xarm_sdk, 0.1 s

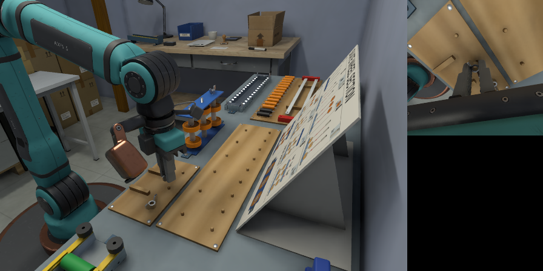R 572 -30 39, 0 0 -100, 91 -41 0, 14. Camera 869 -404 397, -41 77 -49, 90 43 -6
arm.set_servo_cartesian([572.1, -30.4, 39.0, 180.0, -0.2, 65.5])
arm.set_gripper_position(107)

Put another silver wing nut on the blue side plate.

arm.set_servo_cartesian([567.6, 6.6, 86.0, 179.9, -0.3, 65.6])
arm.set_gripper_position(55)
